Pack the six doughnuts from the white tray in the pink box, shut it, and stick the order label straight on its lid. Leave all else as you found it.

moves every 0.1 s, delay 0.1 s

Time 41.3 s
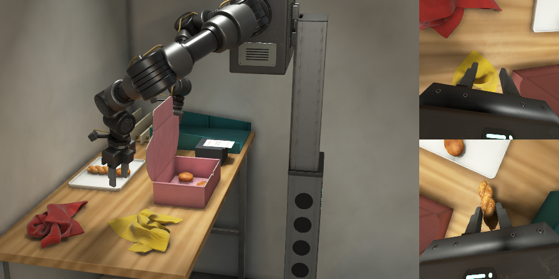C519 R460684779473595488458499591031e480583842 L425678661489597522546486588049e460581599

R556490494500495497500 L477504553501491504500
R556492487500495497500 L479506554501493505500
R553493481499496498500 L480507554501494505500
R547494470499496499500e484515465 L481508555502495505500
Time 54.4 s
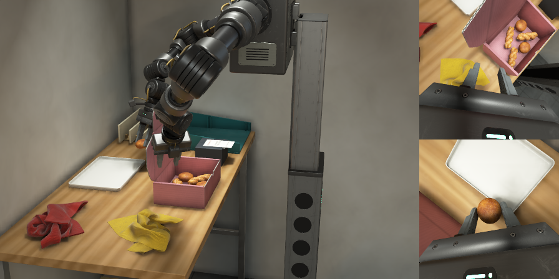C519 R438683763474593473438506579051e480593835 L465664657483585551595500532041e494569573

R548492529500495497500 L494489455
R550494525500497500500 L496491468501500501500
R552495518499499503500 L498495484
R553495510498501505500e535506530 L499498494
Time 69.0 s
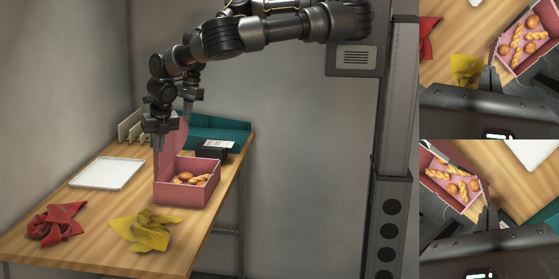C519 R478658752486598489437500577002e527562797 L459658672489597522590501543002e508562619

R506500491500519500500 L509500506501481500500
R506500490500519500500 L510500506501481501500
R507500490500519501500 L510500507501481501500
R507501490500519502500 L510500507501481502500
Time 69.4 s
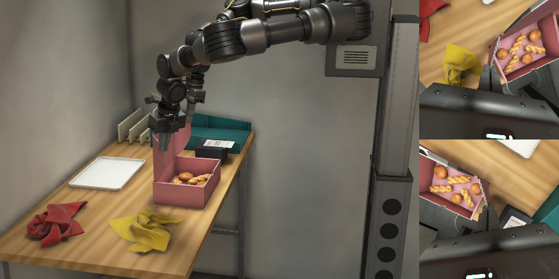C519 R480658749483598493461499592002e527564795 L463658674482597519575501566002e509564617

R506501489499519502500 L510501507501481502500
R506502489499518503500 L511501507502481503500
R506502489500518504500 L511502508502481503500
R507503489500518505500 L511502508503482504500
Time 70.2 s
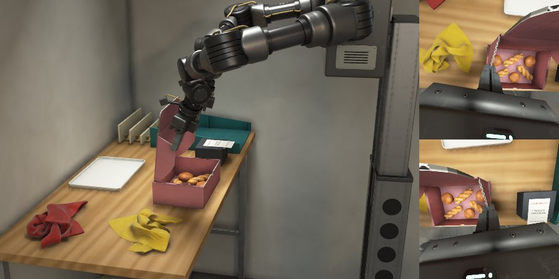C519 R485660740469595505511499599002e527571788 L471660680462592511532502595002e511571617

R515513491501509515500 L517513502506491515500
R516516493502505517500 L517515500506495516500e512523485
R516517495503503517500 L517517499505498517500e514523483
R515517496503501516500 L515516499504499516500e512519486
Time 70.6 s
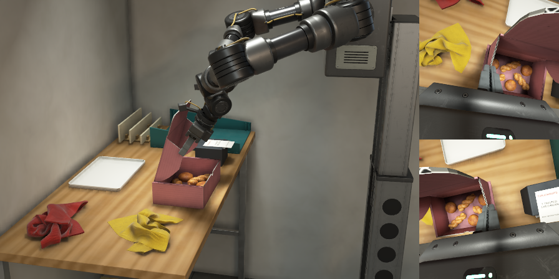C519 R491665737449585512523500597002e528580783 L478665680442580513521500598002e515581611

R511514497502500512500 L512513498503500512500e508512492
R507510498501499507511 L506508497502500507500e503505498
R503505499501499503500 L502504499501500503500e501502500
L500501500
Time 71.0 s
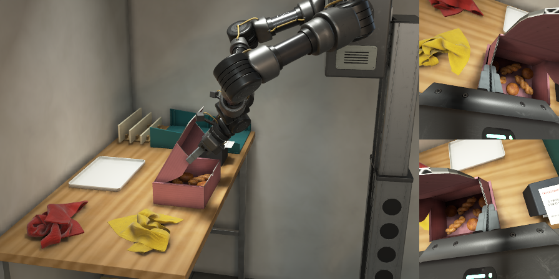C519 R495670736436575514523501597009e530586778 L482670679430570515520499598002e517584609

R500500501 L500501500500500500500
R506503499
R516508497
R520508496498501499500
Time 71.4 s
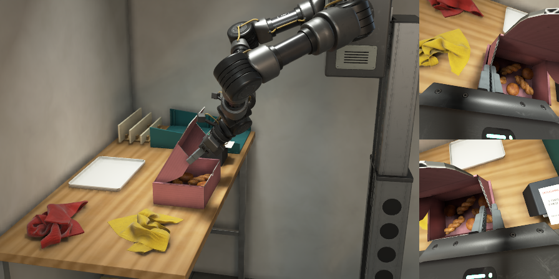C519 R496671735436575515523501597013e531587778 L482670679430570515520499598002e517584609

R515503500494503497503
R508494503489505495500
R506488504486507493500
R506482503484507493500e498485532
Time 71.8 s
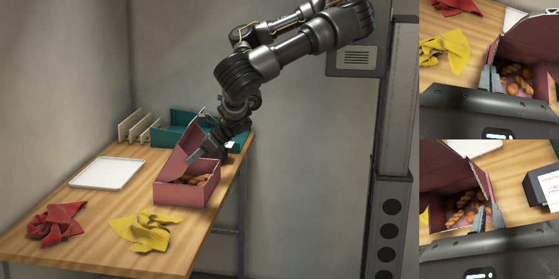C519 R502671735440580510528510595016e531587785 L482670679430570515520499598002e517584609

R505477501483507492500
R505474498483508492508
R505472496484509492500
R506472496485509492506e499480521
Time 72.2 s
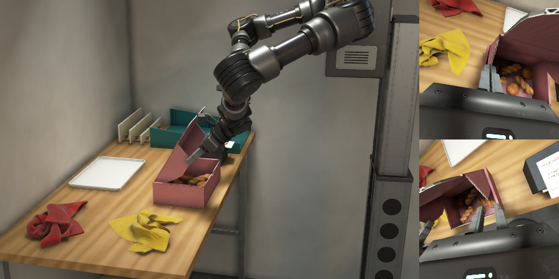C519 R505662735449586496540528587024e531581797 L482670679430570515520499598002e517584609

R505471495485510492500e497473518
R505472494486511491507e497474515
R505474493487512491500e498480512
R503476493488513491506e500488509
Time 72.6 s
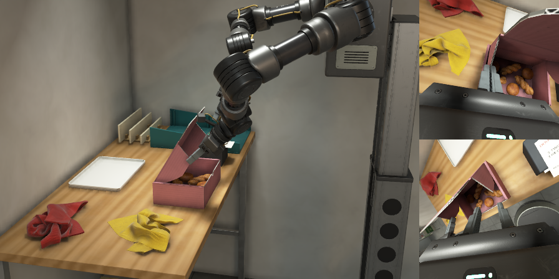C519 R507650733458590485556539573037e530571803 L482670679430570515520499598002e517584609

R500477492488514491500e500489507
R496477490489514491507
R491478488489514491500
R486480486490514491504
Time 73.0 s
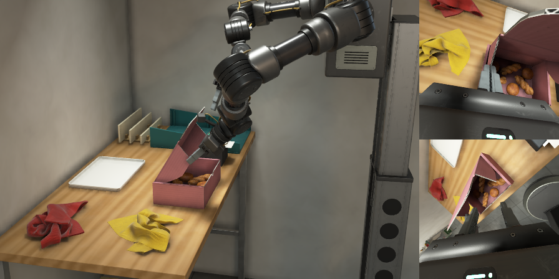C519 R506640729466591478574541554050e530567805 L482670679430570515520499598002e517584609

R482481485490515491500
R479483484491515491500
R476487484491515491500
R474491484491515492500
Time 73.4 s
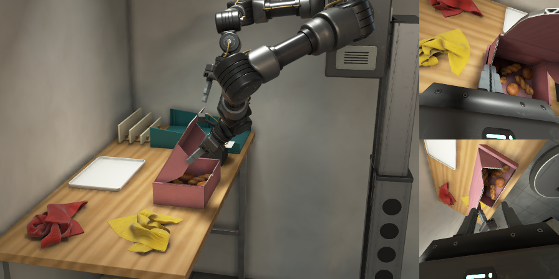C519 R499633723472592472588536531054e529564801 L482670679430570515520499598002e517584609

R473495485492516492500
R474500486492516492500
R474505487492517492500
R474510488493517492500
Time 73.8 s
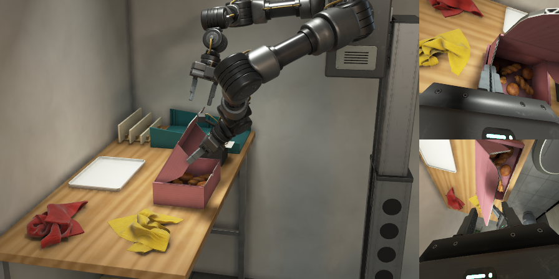C519 R488632717476591467596527506054e527566795 L482670679430570515520499598002e517584609

R473513488493517492500
R477513489493514494500
R482511492494511496500
R489507496496507497500
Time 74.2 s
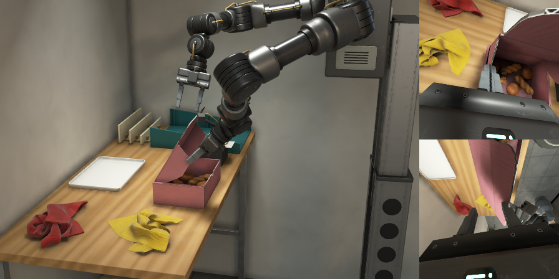C519 R478637712478590463597517483054e527571788 L482670679430570515520499598002e517584609

R495503498
R498500500500501500500
hold
hold
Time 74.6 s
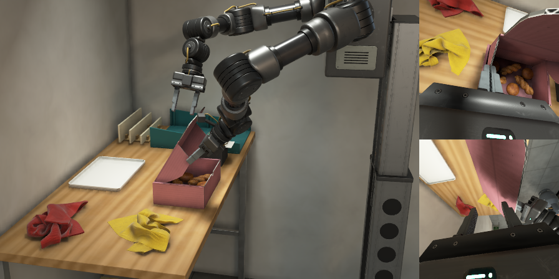C519 R476638712478590462597514478054e527571787 L482670679430570515520499598002e517584609

R505503499 L500500500500500500490
R510506497500500501500
R516509495500500503500
R518511494501500505500
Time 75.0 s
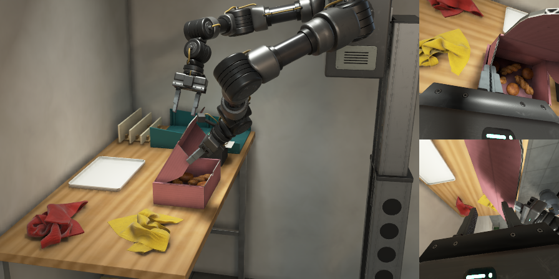C519 R478640711477590462596515478054e527574788 L482670679430570515520499598002e517584609

R518514494502500507500
R517518495502500509500
R514522496502500510500
R511523497502500509500e506516503
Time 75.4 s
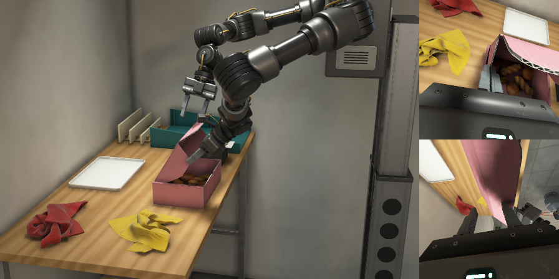C519 R485645709467587464594526478054e530580791 L482670679429569516520499598002e517584610

R507520498502500507500
R504514498501500505500
R503501499 L500500500
R503488499500499499500 L500500500499500499511
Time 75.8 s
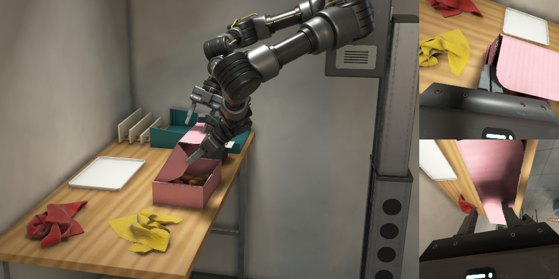C519 R486651708459585466591536478053e531583792 L482670679430569516520499598002e517584610

R503488500
hold
R501500500
L502501500
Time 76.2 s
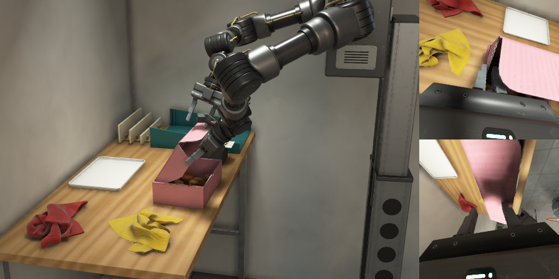C519 R487647708460585466591535479054e530581792 L482670679430570515520499598013e517584610

L511505498
L520510494e504507497
L514507484500499498500e512508482
R500501500 L501501473499498495503
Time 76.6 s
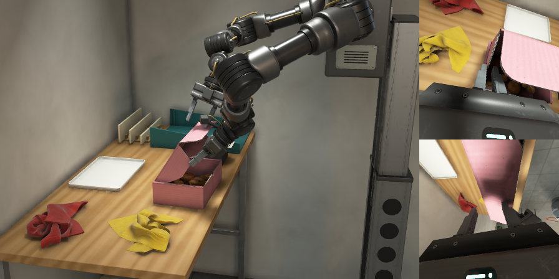C519 R487647708460585466592534479054e530581792 L487673677430570515520500598013e519586607

R504505499500500501500 L487496461498498494500
R508510498501500502500 L480495454497498493514
R513515497501500503500 L474494453497498492500
R515518497501500504500 L470493462498498490515e501476486
